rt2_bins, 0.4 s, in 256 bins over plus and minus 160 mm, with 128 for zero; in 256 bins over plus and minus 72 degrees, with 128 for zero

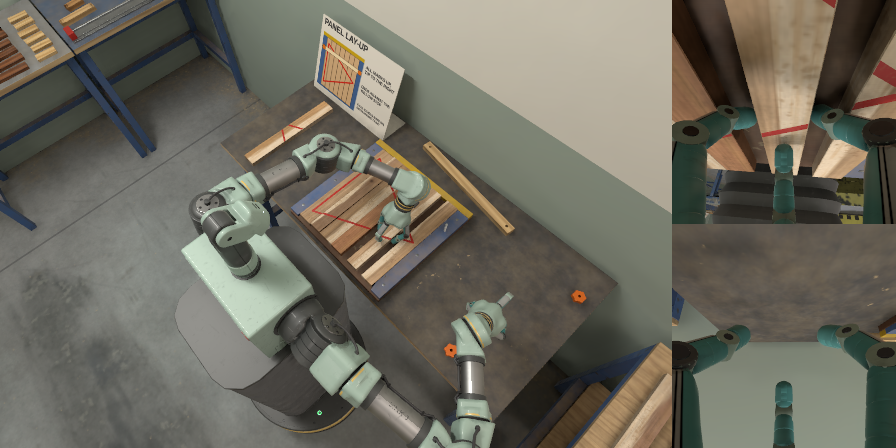R 481 -420 988, 68 0 -74, 37 86 34, 67, tips 0 -42 147, 36 21 147, -36 21 147. L 448 -16 894, -41 7 -91, 45 -85 -27, 44, tips 0 35 147, 29 -19 147, -18 -11 144. Base. Camera -12 -449 2163, 26 40 -88, 75 -66 -8

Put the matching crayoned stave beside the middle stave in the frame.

0 128 128 128 128 128 128 133 128 128 128 128 128 128 128 128 128 140 132 132 145 128 128 155 128 127 128 128 129 128 123 125 129 128 128 128
